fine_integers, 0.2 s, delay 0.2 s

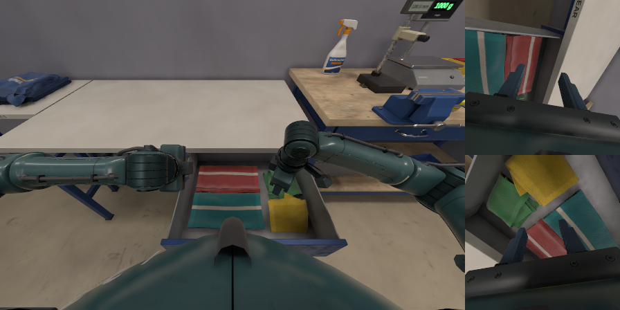R 385 -148 847, 16 -5 -99, -85 50 -17, 53. L 418 146 888, 66 -1 -75, 75 -1 66, 57. Base. Head 0 46. Camera 110 0 1257, 70 0 -72, 0 -100 0
38542,-14773,84739,-15090,26151,-1887,5329,41847,14611,88835,18098,17869,6795,5666,0,0,0,7,7985

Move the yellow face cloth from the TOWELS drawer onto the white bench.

36833,-15456,82487,-11771,28484,-998,5057,41849,14614,88835,18099,17869,6797,5666,0,-6,0,-9,7985
